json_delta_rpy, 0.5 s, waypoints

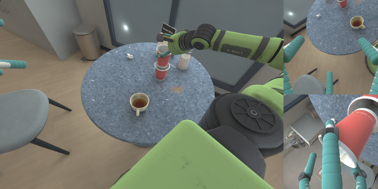R 463 -490 933, 79 -8 -61, -61 7 -79, 78. L 442 6 1147, 21 -75 -63, -96 -27 0, 102. Camera 106 -48 1305, 45 -39 -80, -66 -76 0

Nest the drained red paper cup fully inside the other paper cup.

{"right": {"position": {"x": -0.9, "y": 0.9, "z": -52.6}, "rotation": {"roll": -0.6, "pitch": -0.7, "yaw": 0.0}, "grip": 0.75}, "left": {"position": {"x": 0.1, "y": -0.1, "z": 0.0}}}
